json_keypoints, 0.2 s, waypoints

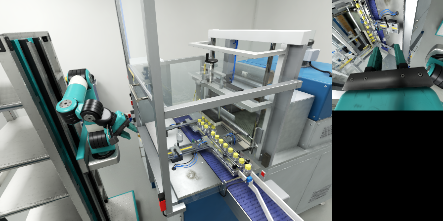R 397 -344 346, 64 12 -76, -77 0 -64, 33. Camera 378 -972 753, 25 85 -46, 94 -32 -7
{"arm": {"points": [320.9, -358.3, 437.6, 417.5, -343.9, 363.1, 377.2, -343.9, 329.4]}}

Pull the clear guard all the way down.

{"arm": {"points": [321.0, -358.6, 475.9, 417.6, -344.1, 401.5, 377.4, -344.0, 367.7]}}
